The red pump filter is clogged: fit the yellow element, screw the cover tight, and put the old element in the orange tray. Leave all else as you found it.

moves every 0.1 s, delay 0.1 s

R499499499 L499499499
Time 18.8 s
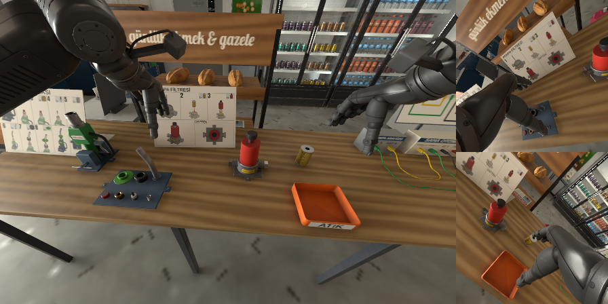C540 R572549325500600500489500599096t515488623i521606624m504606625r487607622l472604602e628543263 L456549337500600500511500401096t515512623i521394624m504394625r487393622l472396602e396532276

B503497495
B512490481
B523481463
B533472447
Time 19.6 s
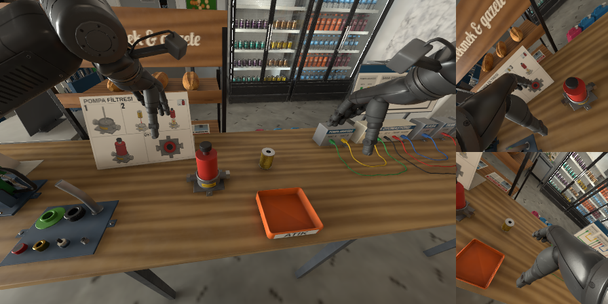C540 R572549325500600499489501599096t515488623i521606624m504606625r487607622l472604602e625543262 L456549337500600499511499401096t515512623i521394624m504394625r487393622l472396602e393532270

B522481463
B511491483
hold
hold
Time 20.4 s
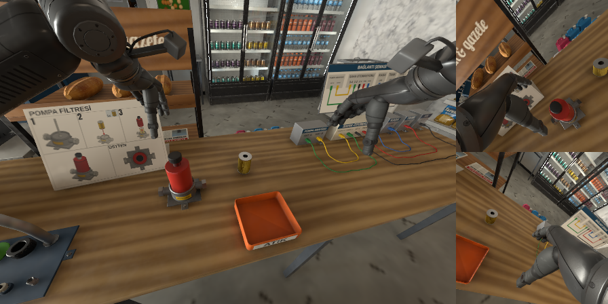C540 R572549325500600500489500599096t515488623i521606624m504606625r487607622l472604602e628543263 L456549337500600499511499401096t515512623i521394624m504394625r487393622l472396602e396532276

hold
hold
hold
hold
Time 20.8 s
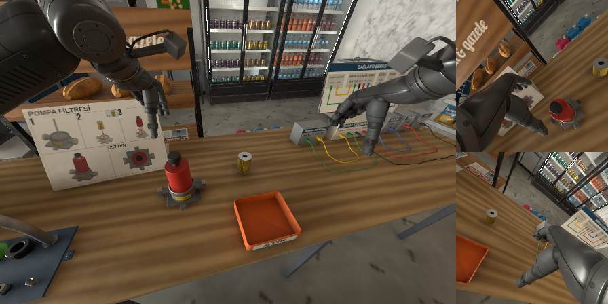C540 R572549325500600500489500599096t515488623i521606624m504606625r487607622l472604602e628543263 L456549337500600500511500401096t515512623i521394624m504394625r487393622l472396602e396532276

R487509508500496500500t500504501i500496501m500496500r500496500l500497502 L500503499500514500500t500497501i500504501m500504500r500504500l500503502
R473519516500492500500t500510501i500490501m500490500r500490500l500493504 L500507498500528500500t500493502m500502500
R463527523500490500500t500510501m500488500r500488500l500491504 L499510499500539500500t500498500i500501500r500502500l500501501
R460528524500489500500t500506500m500495500r500495500l500496502 L499510499500546499500t500494501i500503501m500503500r500501500l500501500
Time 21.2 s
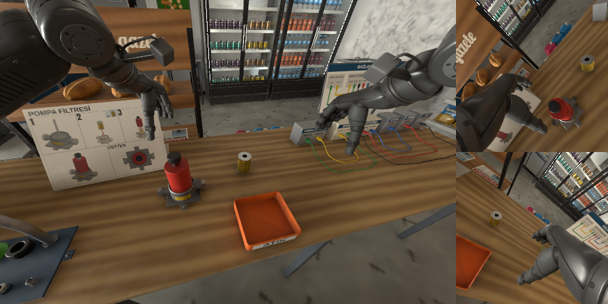C540 R565554329500600499482500598088t515495624i521598626m504599625r488599622l472600605e626544266 L457551337499600499485499401096t515508624i521398625m504396625r488397622l472398604e393535275

R465526521501490500500t500504500i500496500m500496500r500496500l500498501 L500510498500549499500t500501500i500500501m500502500
R473520516501492500500t500507501i500496501l500499501 L501510498501549499500m500501500
R485510509t500502500i500498500r500498500l501501500 L502512498501550499500e505517508
Rm500499500l501499501 L502513498500550500500t500501500
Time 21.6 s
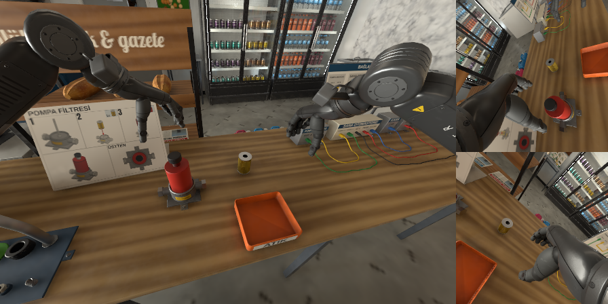C540 R552564338500600499469501595075t515503625i521592626m504594625r488594622l472596607e621546276 L458556336500600500419500441095t515508624i521399626m504398625r488397622l473402606e391546275

R500499499 L501515498500549500500
L502515498500550500500
R500499499500499500500 L502517498500550500500
L502516498501550500500
